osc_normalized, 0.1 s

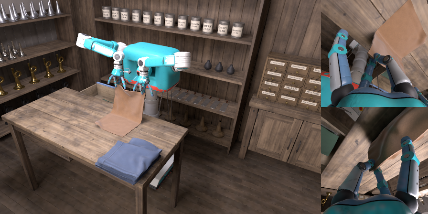R 308 -114 1028, 20 0 -98, 98 1 20, 0, tips 0 -8 126, 76 0 122, 0 5 127, -75 0 122. L 308 120 1034, 9 0 -100, 100 2 9, 0, tips 0 5 125, 75 0 122, 0 -3 127, -75 0 122. Base. Camera 1529 943 1774, -76 -42 -50, -50 86 3

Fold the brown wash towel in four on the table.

[-0.005, 0.005, 0.000, 0.000, 0.000, 0.000, 1.00, 0.000, 0.000, 0.000, 0.000, 0.000, 0.000, 0.000, 0.000, 0.000, 0.000, 0.000, 0.000, 0.000, 0.000, 0.000, 0.000, 0.000, 0.000, 1.00, 0.000, 0.000, 0.000, 0.000, 0.000, 0.000, 0.000, 0.000, 0.000, 0.000, 0.000, 0.000, 0.000, 0.000, 0.000]
